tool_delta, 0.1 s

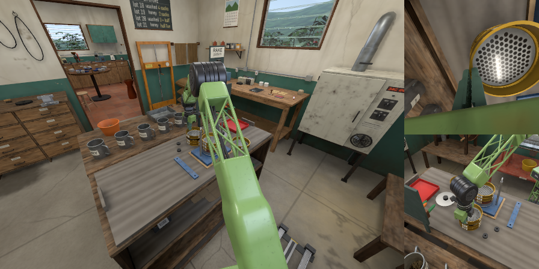R -98 588 969, 0 100 0, 65 1 -76, 4. Base. Head -10 33. Camera 681, 0 54 84, 100 0 0

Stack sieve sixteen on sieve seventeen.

R501501503500500500496
